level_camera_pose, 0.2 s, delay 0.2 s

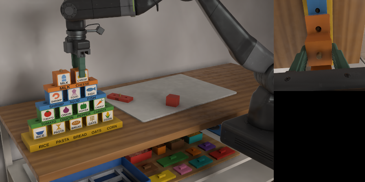R -205 306 1077, 0 100 1, 56 0 -83, 43. Base. Camera 541, 0 33 94, 100 -1 0
R449576519500600501556500417043 B500500500

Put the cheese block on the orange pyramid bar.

R449576519500600501556500417060
